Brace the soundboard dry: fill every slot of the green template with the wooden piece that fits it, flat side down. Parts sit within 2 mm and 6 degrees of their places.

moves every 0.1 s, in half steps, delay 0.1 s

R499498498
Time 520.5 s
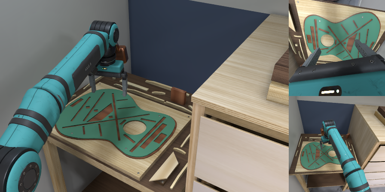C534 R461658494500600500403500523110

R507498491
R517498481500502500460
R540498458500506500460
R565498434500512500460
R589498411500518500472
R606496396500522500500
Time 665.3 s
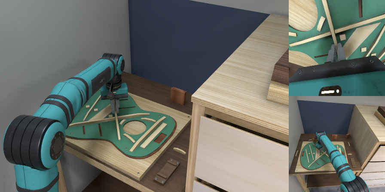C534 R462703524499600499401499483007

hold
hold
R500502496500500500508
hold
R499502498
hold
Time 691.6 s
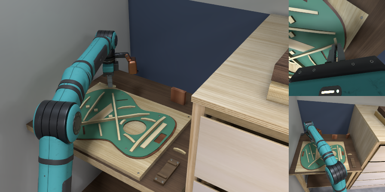C534 R452695563500600500488500599006

R468496394500426500500
R468496394500426500500
R469498395500426500500
R471498394498424501500
R471498394498424501500
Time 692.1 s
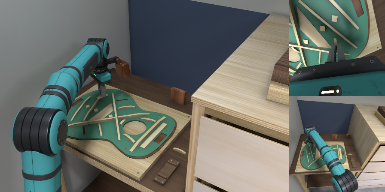C534 R445694539500600500433500575006

R471496394500424500500
R470496393500426500500
R470496393500426500500
R468498394500424500500
R469500395498424501500
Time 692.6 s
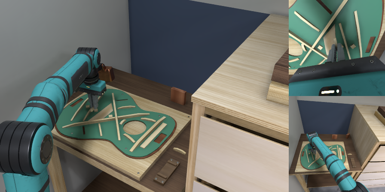C534 R439694520500600500406500534006

R470502397498426501500
R473510407498436501500
R477518418501448502500
R484524442501468502500
R491526466
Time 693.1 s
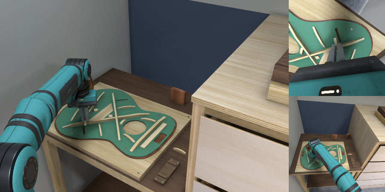C534 R433697498500600500402500481006

R495518484
hold
hold
R499498498
hold
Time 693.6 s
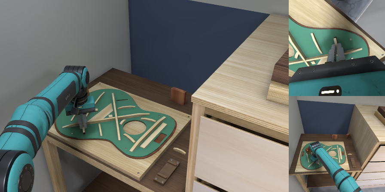C534 R432700495500600500403500477006

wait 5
R502504499499500498500
R502510499
R500514500
R499514498
R499512498
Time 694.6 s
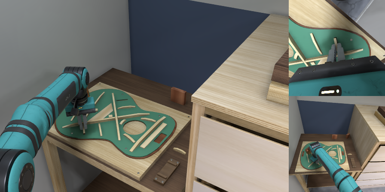C534 R432701495500600500403500477006

R501510497
hold
hold
hold
R499500498500500500510
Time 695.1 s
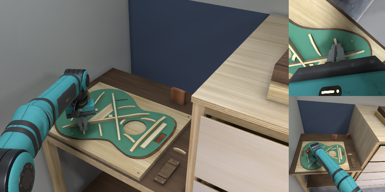C534 R432703495500600500403500477006

R499500498500500500508
hold
R501498497
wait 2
R501482497
R503468498500498500500
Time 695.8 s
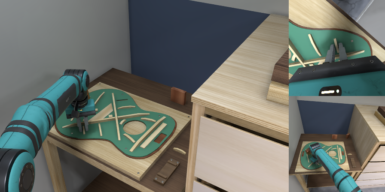C534 R432704495500600500403500477014

R525452492500494500500
R554450485500490500500
R595462472500482500500
R628480465500472500507
R648492460500466500500
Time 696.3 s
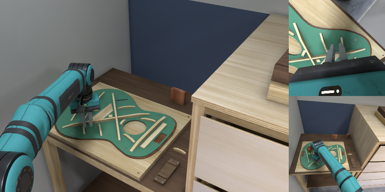C534 R439696493500600500404500472014

R656496457499464498500
R658498456499464498500
R658498456499462498500
R658498456499462498500
R658498456499462498500
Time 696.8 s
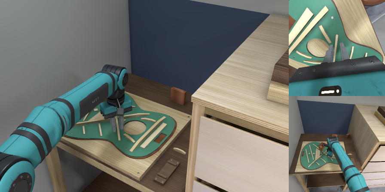C534 R471695485500600500414500449021

R658498456499464498500
R658500456499464498500
R656500457499464498500
R651502458499464498500
R637510461499468498500
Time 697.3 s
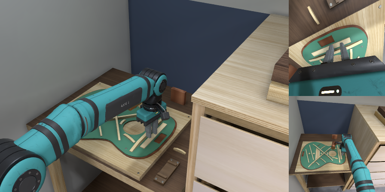C534 R503695476499600500431500428021

R615518467501474497500
R577526478501484497500
R541528487
R515520494
hold
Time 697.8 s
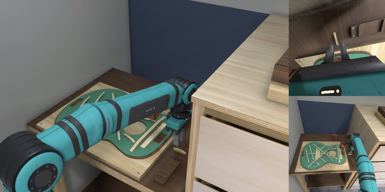C534 R525699470499600500444500417021

hold
hold
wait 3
R496498500
hold
hold
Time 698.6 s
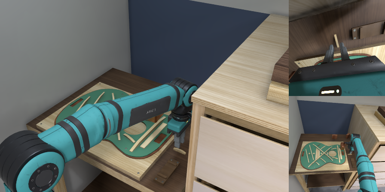C534 R526701470500600500444500417021

hold
hold
R497510499
R497524499
R497534499
R499536498
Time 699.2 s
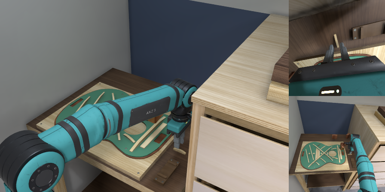C534 R526702470500600500444500417021

R499528498
R499520498
hold
hold
hold
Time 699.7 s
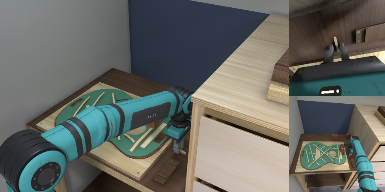C534 R526709470500600500444500417021

hold
R497498499500500500479
hold
hold
hold
hold
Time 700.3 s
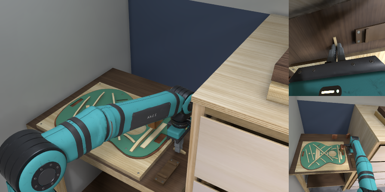C534 R526709470500600500444500417006

hold
R496482500
R491466505500498500500
R475444529500492500500
R453432555500486500500
R431434587500478500500
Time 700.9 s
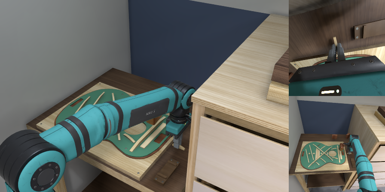C534 R524703473500600500446500416006

R416448605500472500500
R407466617500466500500
R402480622501464502500
R399490624501464502500
R399496624501464502500
